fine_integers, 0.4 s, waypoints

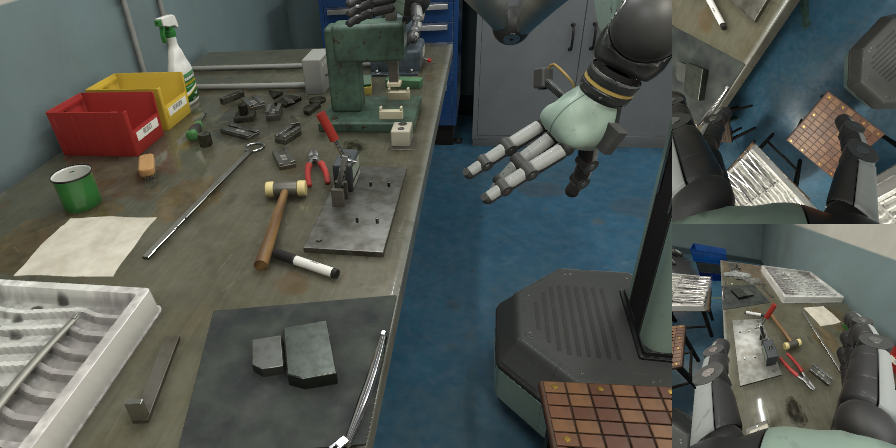R 542 15 300, 40 88 -26, 90 -32 30, 126, tips 0 -75 145, 23 74 147, 0 74 147, -23 74 147. L 263 484 186, 39 -10 -91, -77 -58 -27, 123, tips 0 72 145, 23 -102 129, 0 -69 147, -23 -102 129. Camera 341 1157 559, 25 -81 -53, -97 -23 -10
54192,1525,30023,-16227,-14423,-15175,12610,0,-7529,14510,2303,7361,14675,0,7361,14675,-2303,7361,14675,26286,48370,18636,-26415,13814,-6128,12350,0,7182,14537,2303,-10231,12934,0,-6938,14691,-2303,-10231,12935

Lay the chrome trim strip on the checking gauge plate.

54236,1518,29987,-16221,-14419,-15184,12610,0,-7528,14510,2303,7360,14675,0,7360,14675,-2303,7360,14675,28528,51249,18235,-22184,18549,-4840,9415,0,5754,14547,2303,-10246,12920,0,-5268,14692,-2303,-10246,12920
